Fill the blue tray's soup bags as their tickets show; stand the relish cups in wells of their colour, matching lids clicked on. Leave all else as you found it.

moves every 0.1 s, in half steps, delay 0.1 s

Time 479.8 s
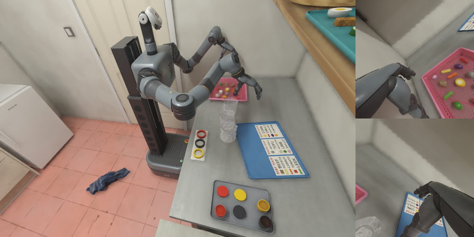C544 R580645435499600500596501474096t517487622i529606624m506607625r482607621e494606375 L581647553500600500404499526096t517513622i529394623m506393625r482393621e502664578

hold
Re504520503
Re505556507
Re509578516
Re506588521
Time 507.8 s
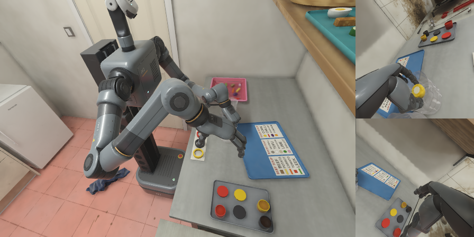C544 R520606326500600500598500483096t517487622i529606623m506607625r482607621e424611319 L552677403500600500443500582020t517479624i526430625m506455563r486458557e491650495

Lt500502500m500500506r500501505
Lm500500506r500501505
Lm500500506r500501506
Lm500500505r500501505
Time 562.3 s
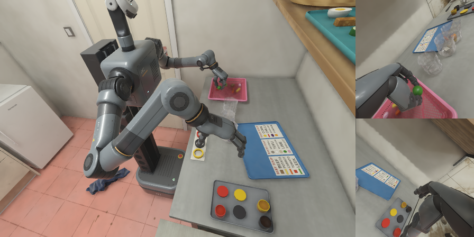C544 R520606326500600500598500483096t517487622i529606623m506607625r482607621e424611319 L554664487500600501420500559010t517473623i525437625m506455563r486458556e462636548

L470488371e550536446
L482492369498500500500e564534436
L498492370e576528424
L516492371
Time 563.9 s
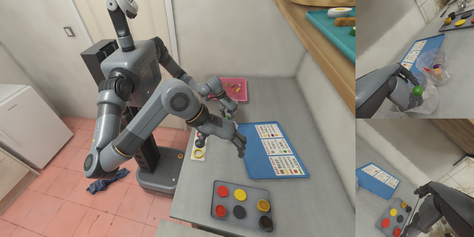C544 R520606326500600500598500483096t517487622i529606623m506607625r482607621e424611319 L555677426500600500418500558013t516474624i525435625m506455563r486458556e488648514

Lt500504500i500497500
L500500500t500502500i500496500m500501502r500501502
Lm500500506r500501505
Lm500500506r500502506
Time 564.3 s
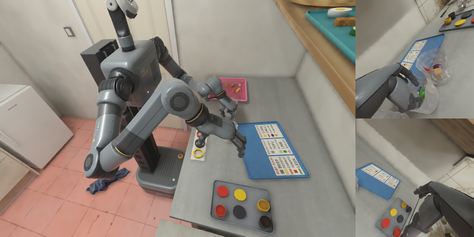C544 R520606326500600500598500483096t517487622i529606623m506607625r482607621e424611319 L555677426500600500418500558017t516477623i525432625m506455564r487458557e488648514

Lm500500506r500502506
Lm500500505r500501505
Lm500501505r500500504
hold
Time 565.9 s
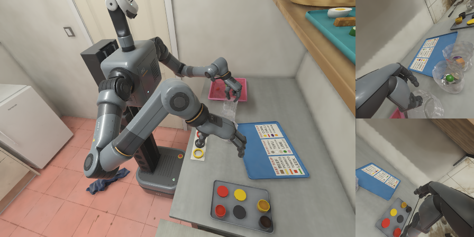C544 R520606326500600500598500483096t517487622i529606623m506607625r482607621e424611319 L566661450500600500419500558012t517474623i525435624m506456574r487460566e489642528

L554506611t499500500i500498500
L554510609500502500500t500500499
L552518609t500501500
L552524609
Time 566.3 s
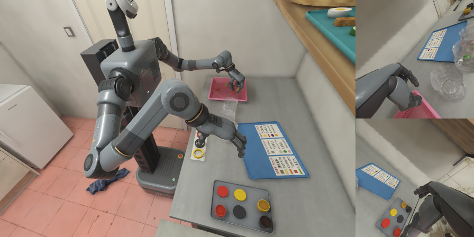C544 R520606326500600500598500483096t517487622i529606623m506607625r482607621e424612319 L579663477500600500419500559012t516473623i525434625m506456575r487460567e487636537

L550530606
L550532606
L549532602
L546530597502502498500
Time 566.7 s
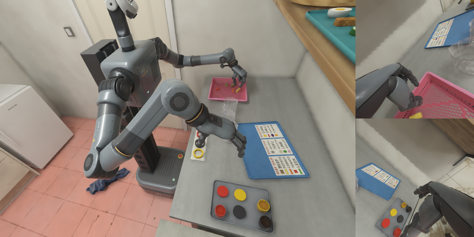C544 R520606326500600500598500483096t517487622i529606623m506607625r482607621e424612319 L590669500500600500420500560013t517474624i525434625m506456575r487460567e488632541

L536526575
L525516553
L512508526
hold
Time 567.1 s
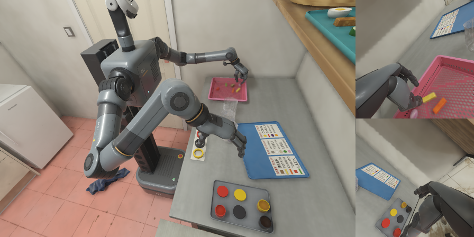C544 R520606326500600500598500483096t517487622i529606623m506607625r482607621e424612319 L598675517500600500420500561013t517474624i525434625m506456575r487460567e492629541

hold
hold
hold
L497524493
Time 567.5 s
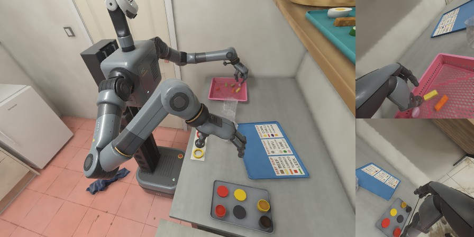C544 R520606326500600500598500483096t517487622i529606623m506607625r482607621e424611319 L598675518500600501420500560013t517474624i525434625m506456575r487460567e492628541

L494546489498500502500
L494556489
L497556493
L498552498
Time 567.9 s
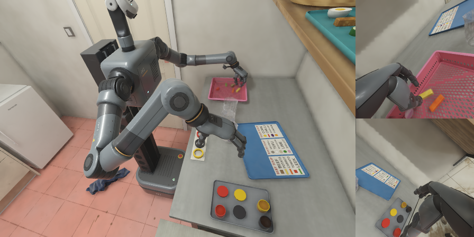C544 R520606326500600500598500483096t517487622i529606623m506607625r482607621e424611319 L597683516500600500420500560013t517474624i525434625m506456575r487460567e492631539

L498540498
L500522498
hold
hold
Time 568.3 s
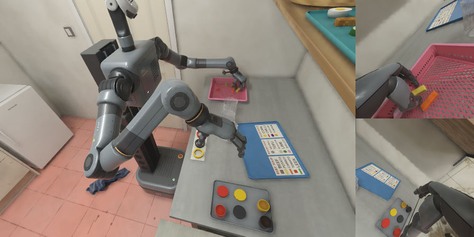C544 R520606326500600500598500483096t517487622i529606623m506607625r482607621e424611319 L597692515499600499420500560013t517474624i525434625m506456575r487460567e492633537

Lt500497500i500501500
Lt500495500i499504500
Lt500495500
Lt500496500i499504500
Lt500496500i499504500
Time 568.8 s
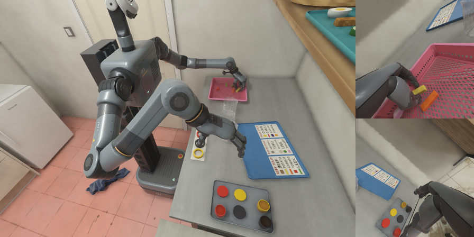C544 R520606326500600500598500483096t517487622i529606623m506607625r482607621e424611319 L597692515500600500420500560007t517470624i525437625m506456575r487460567e492633537

Lt500496500i500504500
Lt500496500i500504500
Lt501498499i500502499
Lt501495498i500505498m500500498r500500498
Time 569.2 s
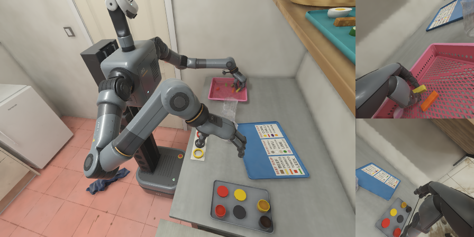C544 R520606326500600500598500483096t517487622i529606623m506607625r482607621e424611319 L597692515500600500420500560003t517467624i525440625m506456575r487460567e492633537

Lt501493497i499507497m500500497r500500497
Lt501493498
Lm500500497r500500497
Lm500500497r500500497
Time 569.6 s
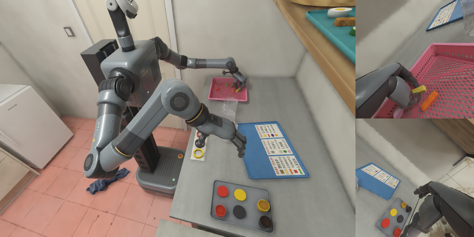C544 R520606326500600500598500483096t517487622i529606623m506607625r482607621e424611319 L597692515500600500420500560001t516466623i525441624m506456572r487460564e492633537

Lm500500497
Lm500500497r500500497
L500496500
L500474500m500500497r500499497
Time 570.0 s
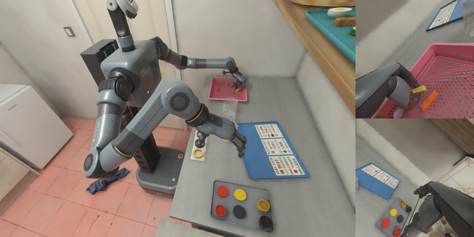C544 R520606326500600500598500483096t517487622i529606623m506607625r482607621e424611319 L597692515500600500420500560001t516466623i525441624m506456569r487460561e492633537

L496446497
L487422480500498500500m500500497r500499498
L475412455500496500500
L460424426500492500500
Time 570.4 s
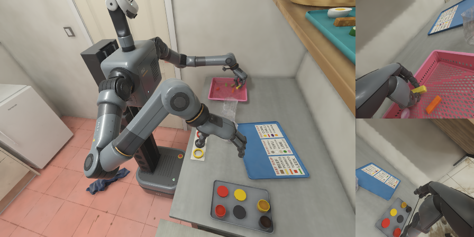C544 R520606326500600500598500483096t517487622i529606623m506607625r482607621e424611319 L596682514500600500420500560001t516466623i525441624m506456565r487459558e491631540

L449446406500490500500m500499499r500499499
L445458395500490502500
L444460393500490502500
L444464393500488500500
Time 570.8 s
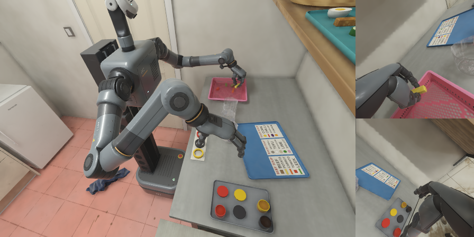C544 R520606326500600500598500483096t517487622i529606623m506607625r482607621e424611319 L586668495500600500416500554001t516466623i525441624m506455564r486458557e485634541

L444468393500488500500
L442474390500490500500
L444484393500490500500
L453506411500492502500
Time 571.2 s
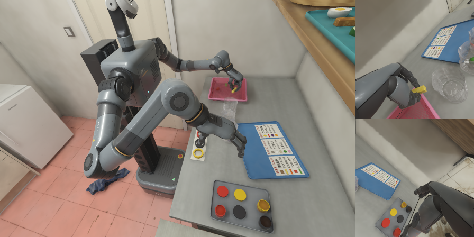C544 R520606326500600500598500483096t517487622i529606623m506607625r482607621e424611319 L574661472501600500412500547002t516466623i525441624m506455564r486458556e485639535

L465526431500494502500
L480548462
L492564488
L498564500
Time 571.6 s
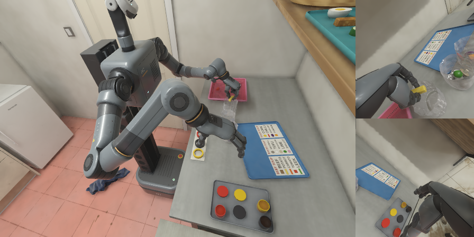C544 R520606326500600500598500483096t517487622i529606623m506607625r482607621e424611319 L566664457500600500409500542002t516466623i525441624m506455564r486458556e485643528

L500552500t502495499i500505499
L500530502t501498500i500502500
L500512500t500501500i500499500
Lt500501500
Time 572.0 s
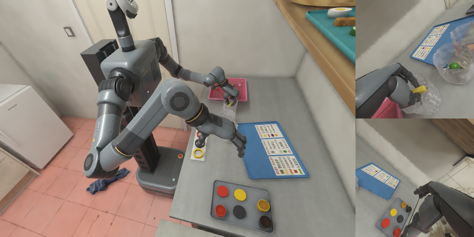C544 R520606326500600500598500483096t517487622i529606623m506607625r482607621e424611319 L566676456499600500409499542002t516466623i525440625m506455564r486458556e481645528

Lt500502500i500498500
Lt500502500i500498500
Lt500504500i500496500
Lt500505500m500501504r500501503
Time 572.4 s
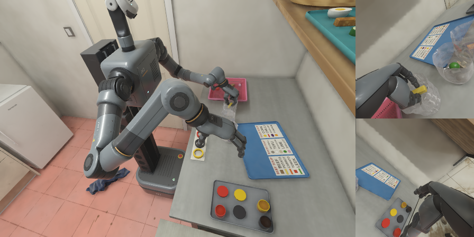C544 R520606326500600500598500483096t517487622i529606623m506607625r482607621e424611319 L566677456500600500409500542005t516468623i525438625m506455564r486458556e481645528

Li500497500m500501507r500501505
Lt501503500i500498500m500502507r500500506
Lm500500506r500501506
L500496502i500499500m500500504r500501505
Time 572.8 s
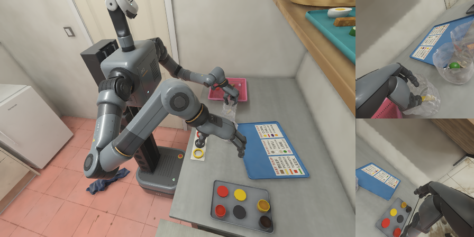C544 R520606326500600500598500483096t517487622i529606623m506607625r482607621e424611319 L566677456500600500409500542011t516473623i525435625m506456569r487459560e481645528

L500472502m500499503
L501446504m500500502
L510430526500498500500r500500501
L519430556500496500500t500502500i500498500
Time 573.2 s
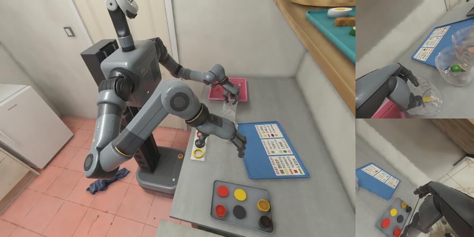C544 R520606326500600500598500483096t517487622i529606623m506607625r482607621e424611319 L566673457500600500409500542012t517474623i525434625m506456574r487459566e483644528

L531460589500494500500
L539494612500492500500t500501500
L544516621498492500500
L544526621500492500500
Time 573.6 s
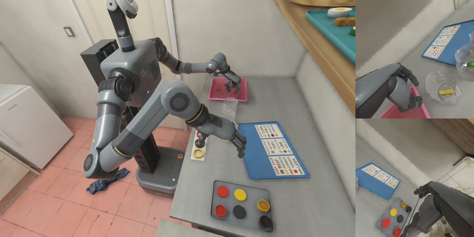C544 R520606326500600500598500483096t517487622i529606623m506607625r482607621e424611319 L572662474500600500408500539015t517475623i525432625m506456575r487459566e482640536

L542532619500492500500
L540536617500492498500
L539538612500492498500
L538536606500492500500
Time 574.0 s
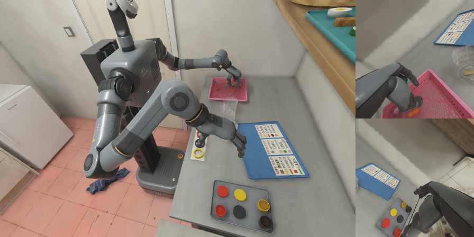C544 R520606326500600500598500483096t517487622i529606623m506607625r482607621e424611319 L581669500500600500406500533015t517475623i525432625m506456575r487459566e478636542

L530528582
L521520556500496498500
L509510528
hold
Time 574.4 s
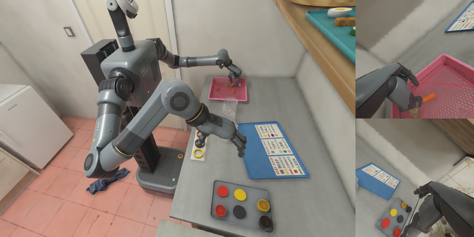C544 R520606326500600500598500483096t517487622i529606623m506607625r482607621e424611319 L588675518500600499404501530015t517475623i525432625m506456575r487459566e478634544

hold
hold
hold
L499524494502500502500
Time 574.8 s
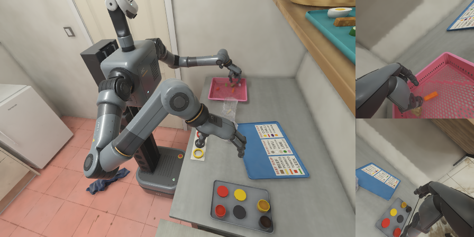C544 R520606326500600500598500483096t517487622i529606623m506607625r482607621e424611319 L588675519501600500404501529015t517475623i525432625m506456575r487459566e478634545

L496546487
L496556489
L497556493
L499550496
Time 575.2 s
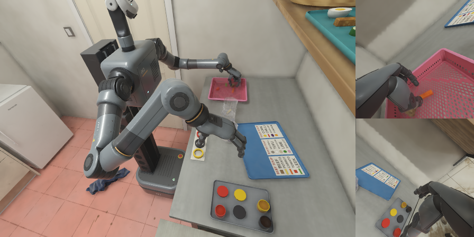C544 R520606326500600500598500483096t517487622i529606623m506607625r482607621e424611319 L588683518500600500404500529015t517475623i525432625m506456575r487459566e478636542

L498540498
L500522500
hold
L500500500
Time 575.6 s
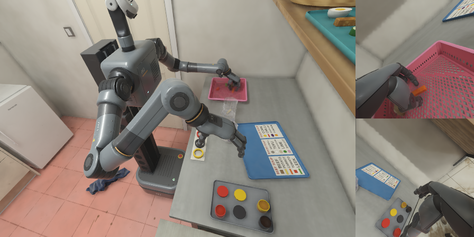C544 R520606326500600500598500483096t517487622i529606623m506607625r482607621e424611319 L587692517500600500404500529015t517475623i525432625m506456575r487459566e478638540

Lt500498500i500502500
Lt500495500i500504500
hold
Lt500496500i500504500
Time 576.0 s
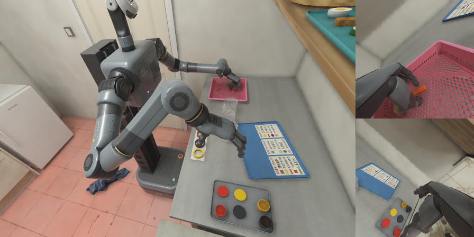C544 R520606326500600500598500483096t517487622i529606623m506607625r482607621e424611319 L587692517500600500404500529012t517474623i525434625m506456575r487459566e478638540

Lt500497500i500504500
Lt500497500i500504500
Lt500496500i500504500
Lt500496500i500504500
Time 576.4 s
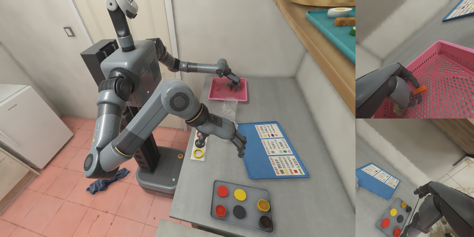C544 R520606326500600500598500483096t517487622i529606623m506607625r482607621e424611319 L587692517500600500404500529006t517469623i525438625m506456575r487459566e478638540

Lt500496500i500504500
Lt500496500i500505500
Lt501498499i500503499
Lt501494498i500506497m500500498r500500498
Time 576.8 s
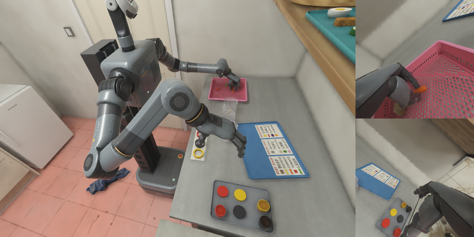C544 R520606326500600500598500483096t517487622i529606623m506607625r482607621e424611319 L587692517500600500404500529001t517466624i525442625m506456575r487459566e478638540

Lt501493498i499507497m500500497r500500497
Lt501492498m500500497
Lm500500497r500500497
Lm500500497r500500497
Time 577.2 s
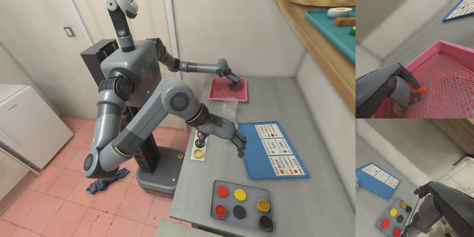C544 R520606326500600500598500483096t517487622i529606623m506607625r482607621e424611319 L587692517500600500404500529000t516466623i524443625m506456572r487459564e478638540

Li500507497m500500497
L500496500m500500497r500500497
L500474500
L499448496i499507498m500500497r500499497
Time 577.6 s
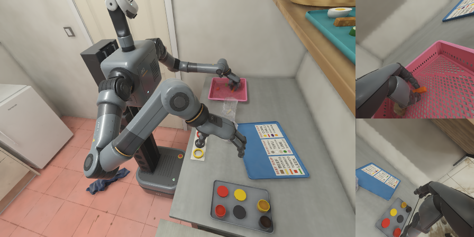C544 R520606326500600500598500483096t517487622i529606623m506607625r482607621e424611319 L587692517500600500404500529000t516465623i524443624m506456568r487459561e478638540

L492422478
L483410456500498500500
L472422426500496500500m500499498r500499498
L464442402500494502500
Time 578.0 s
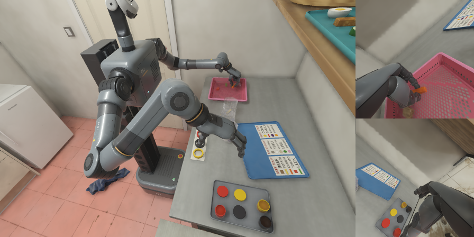C544 R520606326500600500598500483096t517487622i529606623m506607625r482607621e424611319 L586677512500600500404500529000t516465623i524443625m506456565r487458558e477636543

L462454392500494502500
L462458390500494500500
L460462390500494500500
L458468389500494500500
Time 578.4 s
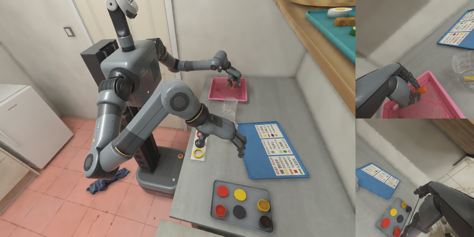C544 R520606326500600500598500483096t517487622i529606623m506607625r482607621e424611319 L578666490500600500403500524000t516465623i524443625m506455564r486458556e479640538

L457478387500494500500
L458488389
L468506407500496502500
L475526433
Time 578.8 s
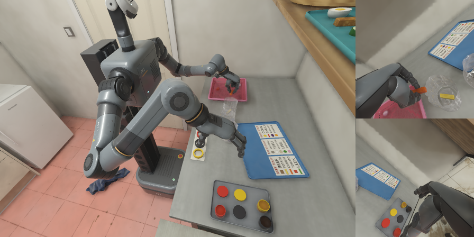C544 R520606326500600500598500483096t517487622i529606623m506607625r482607621e424611319 L569660466500600501402500520000t516465623i524443625m506455564r486458556e484644528

L486550463
L494564489498500500500t503493498m500500499
L498564500
L502550502t502495498i499505498
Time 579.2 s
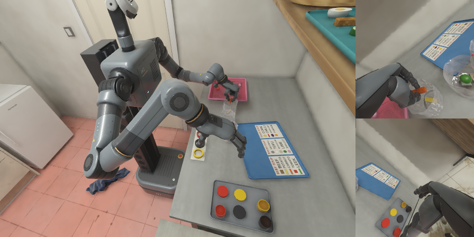C544 R520606326500600500598500483096t517487622i529606623m506607625r482607621e424611319 L565670456499600500402499518000t516465623i524443625m506455564r486458556e482647523

L500530500t501498500i500502500m500500501
L500510500t499500500i500499500m500500501
Lt499501500i500499500
Lt500502500i500498500
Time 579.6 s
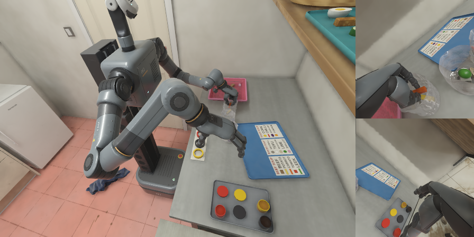C544 R520606326500600500598500483096t517487622i529606623m506607625r482607621e424611319 L566677456500600500402500518001t516466623i524442625m506455564r486458556e480648524

Lt500503500i500498500
Lt501505500i501495500m500500502r500501502
Lm500501505r500501505
Lm500501507r500501505
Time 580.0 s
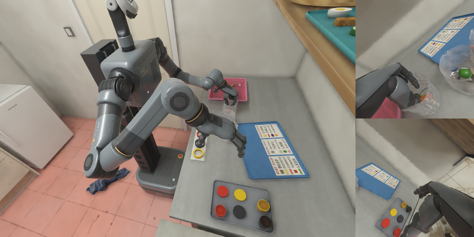C544 R520606326500600500598500483096t517487622i529606623m506607625r482607621e424611319 L566677457500600500402500518006t516469623i525439625m506455564r487458557e480648524

Lm500501507r500501506
Lm500500505r500501505
L500498500m500500504r500501505
L500478500
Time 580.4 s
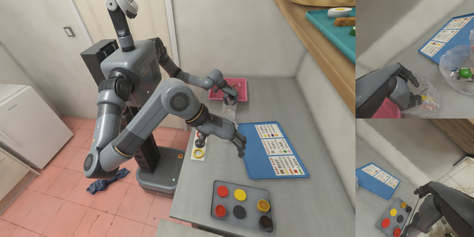C544 R520606326500600500598500483096t517487622i529606623m506607625r482607621e424611319 L566677457500600500402500518009t516472623i525436625m506457573r487460564e480648524

L500452502
L503430519
L507424542500498500500t500502500i500497500
L511452575t500504500i500496500
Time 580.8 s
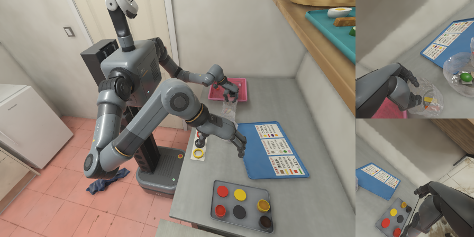C544 R520606326500600500598500483096t517487622i529606623m506607625r482607621e424611319 L566668458500600500402500518009t516472623i525436625m506457575r487460567e482647524

L516488604502496500500e474480554
L518510619
L520514619500496500500i500499500
L518518617
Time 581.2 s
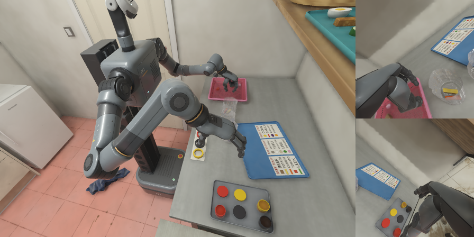C544 R520606326500600500598500483096t517487622i529606623m506607625r482607621e424611319 L569662478500600500401500516015t516475623i525432625m506457575r487460567e478643534

L518522617500496500500
L518526617500496500500
L518526617500496500500
L518524617500496500500
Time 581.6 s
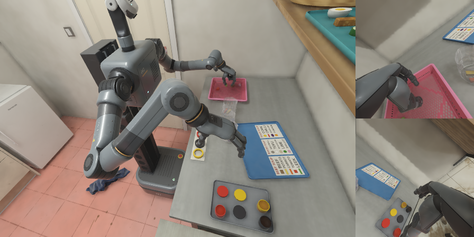C544 R520606326500600500598500483096t517487622i529606623m506607625r482607621e424611319 L573667504500600500401500513015t516476623i525431625m506457575r487460567e469639543

L518524617502496498500
L517524611502496498500
L517522602500496500500
L514516582500496500500
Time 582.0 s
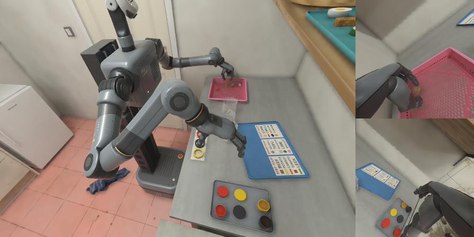C544 R520606326500600500598500483096t517487622i529606623m506607625r482607621e424611319 L577672529500600500401500511015t516476623i525431625m506457575r487460567e466635548

L508512556
L503506529
hold
L500498500
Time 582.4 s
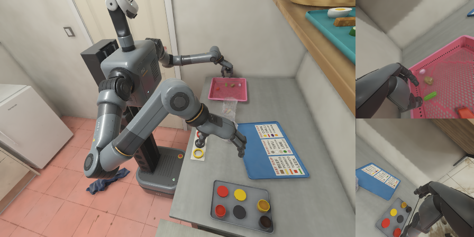C544 R520606326500600500598500483096t517487622i529606623m506607625r482607621e424611319 L579675542500600500400500509015t516476623i525431625m506457575r487460567e466633549

hold
hold
L501524492500496500500
L500548488500494500500
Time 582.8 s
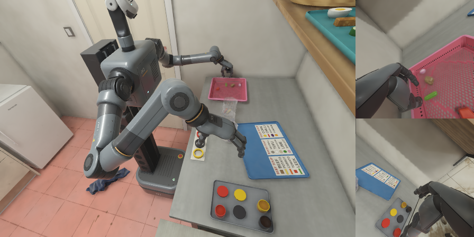C544 R520606326500600500598500483096t517487622i529606623m506607625r482607621e424611319 L579675542500600501400500509015t516476623i525431625m506457575r487460567e466633549

L500558488500494500500
L501556492
L501550496500498500500
L500540498
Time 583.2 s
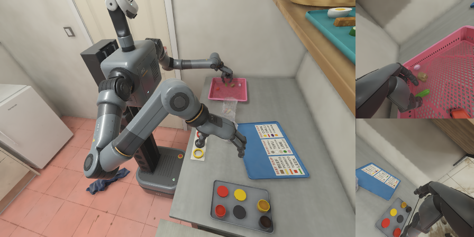C544 R520606326500600500598500483096t517487622i529606623m506607625r482607621e424611319 L579688540500600500400500505015t516476623i525431625m506457575r487460567e466637546

L498524500
hold
L498502500
L500502500t501498500i500503500
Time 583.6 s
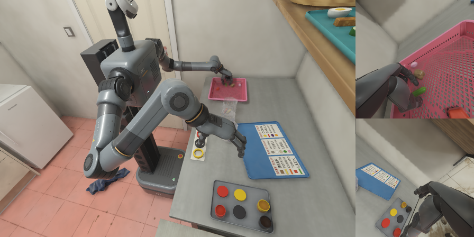C544 R520606326500600500598500483096t517487622i529606623m506607625r482607621e424611319 L579692540500600500400500505015t516476623i526431625m506457575r487460567e466639544

Lt501495500i500505500
Li499505500
Li499506500
Lt500497501i500506500
